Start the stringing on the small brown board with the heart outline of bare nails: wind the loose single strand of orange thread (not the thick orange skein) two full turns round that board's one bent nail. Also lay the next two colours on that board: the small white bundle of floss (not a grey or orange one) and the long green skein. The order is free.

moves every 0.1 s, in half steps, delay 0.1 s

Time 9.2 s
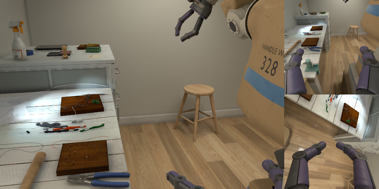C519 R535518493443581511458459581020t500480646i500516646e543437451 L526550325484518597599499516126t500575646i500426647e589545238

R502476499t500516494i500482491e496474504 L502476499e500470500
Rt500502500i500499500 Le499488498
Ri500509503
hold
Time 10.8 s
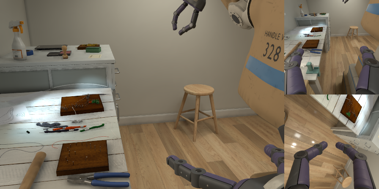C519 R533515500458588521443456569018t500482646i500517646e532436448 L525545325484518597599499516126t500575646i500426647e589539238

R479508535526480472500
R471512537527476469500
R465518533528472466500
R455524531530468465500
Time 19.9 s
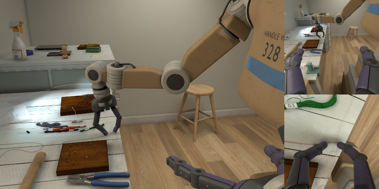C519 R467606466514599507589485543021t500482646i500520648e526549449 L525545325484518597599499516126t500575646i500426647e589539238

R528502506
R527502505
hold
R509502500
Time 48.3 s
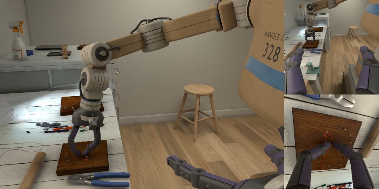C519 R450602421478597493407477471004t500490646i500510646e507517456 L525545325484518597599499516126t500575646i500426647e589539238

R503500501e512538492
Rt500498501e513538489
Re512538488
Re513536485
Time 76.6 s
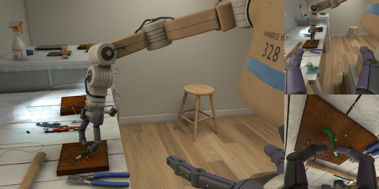C519 R453601427479596484561500421015t500484630i500515631e511516465 L525545325484518597599499516126t500575646i500426647e589539238

R502450499
R502466499
R502482499
hold
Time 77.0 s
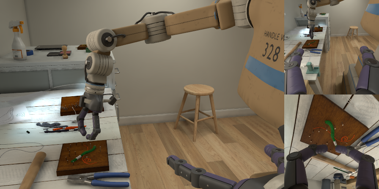C519 R453592427479596484561500421015t500484630i500515631e510511467 L525545325484518597599499516126t500575646i500426647e589539238

hold
R498480519499504503500t500494500i500506500
R494462541500510504500t500490500i500510500
R487452560498514505500
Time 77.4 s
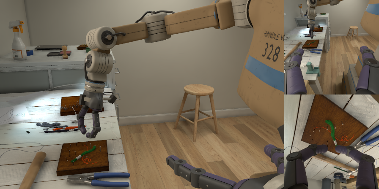C519 R453590428478596484560500420016t500483630i500516631e511510469 L525545325484518597599499516126t500575646i500426647e589539238

R480450572497516508500
R476452579497518508500t500499500
R473456585497518508500
R471466586497518508500
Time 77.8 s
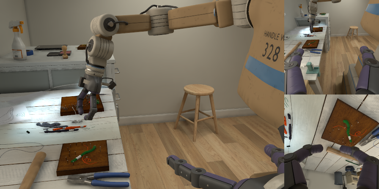C519 R448580443472595485551502414034t500474630i500525631e515506477 L525545325484518597599499516126t500575646i500426647e589539238

R467472587498518510500
R466478586498518510500
R466482588498518510500
R465482587498518510500
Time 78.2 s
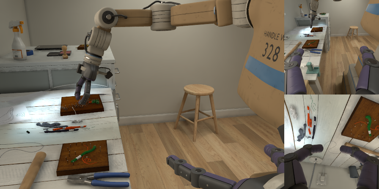C519 R440574462464592487539502408034t500474630i500525631e518503481 L525545325484518597599499516126t500575646i500426647e589539238

R465482587500518509500
R466484581500518509500
R471488572499516507500e458484443
R476490561499514507500e452488425
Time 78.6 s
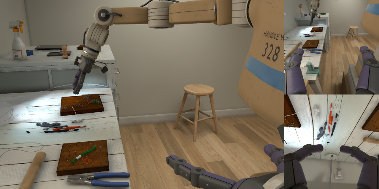C519 R432571481457590491526502403034t500474630i500525631e515501478 L525545325484518597599499516126t500575646i500426647e589539238

R476482552502512508500
R484482535
hold
R505498502500502500500
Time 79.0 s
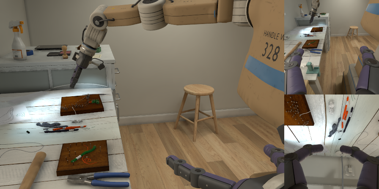C519 R427569492453588494519503402034t500475630i500525631e508499467 L525545325484518597599499516126t500575646i500426647e589539238

hold
hold
R505502497 L502502499
R505514497e504514507 L502514499e496516500
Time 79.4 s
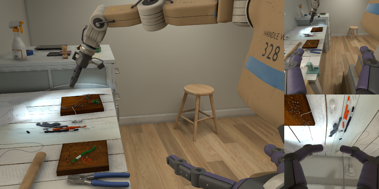C519 R427569493453588494518503402034t500475630i500525631e508499467 L525545325484518597599499516126t500575646i500426647e589539238

R505528497e504528512 L502528499e496532500
R504540498e502540508 L503540501e496542500
R504548498e499548503 L504550498e498544501
R505546497e498546501 L504548498e498544501
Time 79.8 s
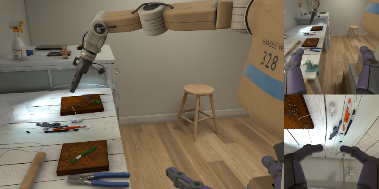C519 R427576493453588494518503402034t500475630i500525631e509505469 L525552326484518597599499516126t500575646i500426647e589545238

R505538497e499542503 L504540498e496542500
R505538497e499542503 L503540501e496542500
R505538497e499542503 L502540499e496542500
R505536497e499540503 L502536499e496540500
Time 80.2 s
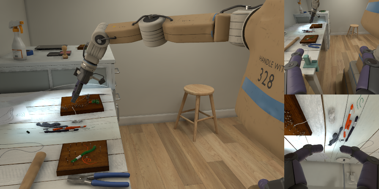C519 R427586493453588494518503402034t500475630i500525631e509514470 L525562325484518597599499516126t500575646i500426647e589554238

R505534497e499540503 L502536499e495540498
R504536498e499540503 L502538499e495540498
R504538498e499542503 L504538498e497542499
R505528497e500536504 L504530498e496540497
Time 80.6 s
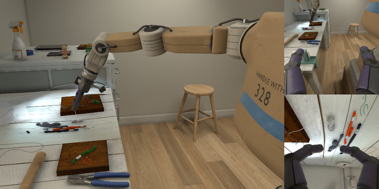C519 R427595493453588494518503402034t500475630i500525631e509523471 L525571325484518597599499516126t500575646i500426647e589563237

R505512497e500526504 L502516499e494528496
Re497510499
hold
hold
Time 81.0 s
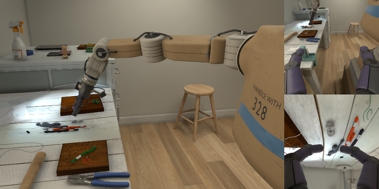C519 R427599493453588494518503402034t500475630i500525631e510528473 L525575325484518597599499516126t500575646i500426647e589568236

hold
hold
R507522501498506496500
R507542505496510493500
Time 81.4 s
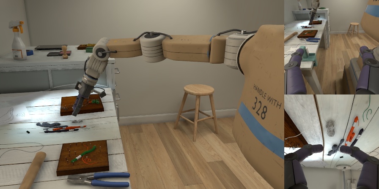C519 R427600493453588494517502401034t500475630i500525631e509527473 L525575325484518597599499516126t500575646i500426647e589568237

R506542504497508495500
R507530501499502498500
R507524501 L504498500
R504516500500500500500
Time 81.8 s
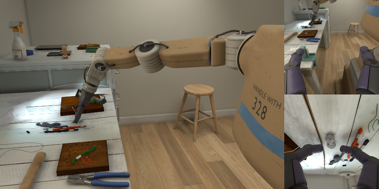C519 R428609494456590494513500401034t500475630i500525631e506535466 L525575325484518597599499516126t500575646i500426647e589568237

R504506498
hold
hold
Rt500506500i500495500
hold
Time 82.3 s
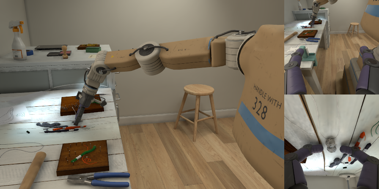C519 R428610494456590494513500401034t500475630i500525630e507536466 L525575325484518597599499516126t500575646i500426647e589568237

hold
Ri500495500
Rt500501500
Rt500502500i500496500
